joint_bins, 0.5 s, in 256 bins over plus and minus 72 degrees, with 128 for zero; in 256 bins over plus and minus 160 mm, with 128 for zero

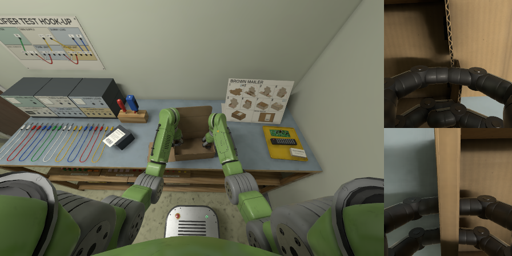R joints -11 -5 48 54 139 122 52, 508 -117 20, 0 1 -100, -12 99 1, 5, tips 18 -9 129, 18 12 124, -18 11 128, -18 -10 129. L joints -12 9 18 88 118 149 42, 498 112 65, 1 0 -100, -4 100 0, 0, tips 19 4 130, 18 -5 131, -18 2 128, -18 -11 113. Torso joints 792. Base. Camera 103 0 779, 58 1 -81, 2 -100 0

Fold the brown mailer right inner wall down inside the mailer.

139 129 125 130 149 128 120 0 128 128 128 128 128 128 128 128 128 128 128 128 128 128 128 128 128 128 128 0 128 133 132 128 122 135 128 122 133 128 133 131 128 128 128 128
